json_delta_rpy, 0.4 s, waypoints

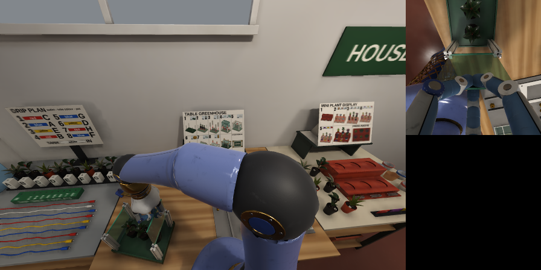R 277 299 281, 0 -4 -100, 69 -72 3, 0, tips 0 -8 145, 6 2 146, -9 5 146. Base. Camera 27 143 806, 81 -8 -58, -9 -100 0

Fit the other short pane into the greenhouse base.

{"arm": {"position": {"x": 0.6, "y": -0.6, "z": -27.0}, "thumb": {"thumb_x": 0.0, "thumb_y": 8.0, "thumb_z": -4.0}, "index": {"index_x": -12.4, "index_y": -4.4, "index_z": -6.9}, "middle": {"middle_x": 14.5, "middle_y": -7.5, "middle_z": -8.5}}}
